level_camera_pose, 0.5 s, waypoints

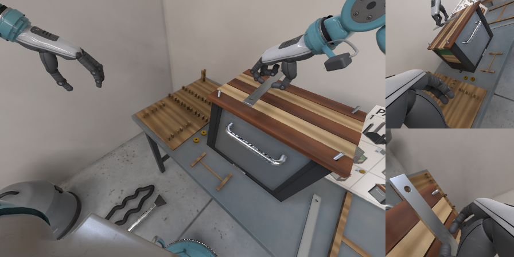R 216 229 367, 14 98 14, -74 1 67, 11, tips 18 29 107, 18 64 108, 6 45 63. L -307 219 358, 0 100 0, -94 0 -34, 60, tips 15 -10 124, 24 -84 125, 7 -84 125. Base. Head 20 49. Camera 559, 0 75 66, 100 0 0
R554557342514598514426501567011t500500500i500500500m500500500 L423555340500600500406500466060t500500500i500500500m500500500 B500500500 E500500

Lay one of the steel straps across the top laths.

R541560365514598515428500569000t500510495i501490495 Lt500501500 E499500
